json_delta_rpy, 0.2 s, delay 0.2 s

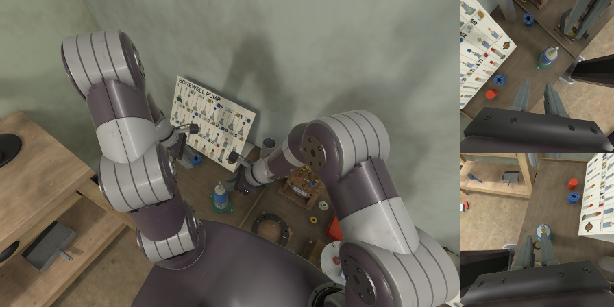R 300 164 251, -10 58 -81, 98 18 1, 17. L 310 323 290, 12 -32 -94, -94 -35 0, 31. Base. Head 24 56. Camera 6 31 922, 51 23 -83, 41 -91 0

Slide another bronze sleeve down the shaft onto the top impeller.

{"right": {"position": {"x": 1.8, "y": 10.2, "z": -0.7}, "grip": 0.15}}
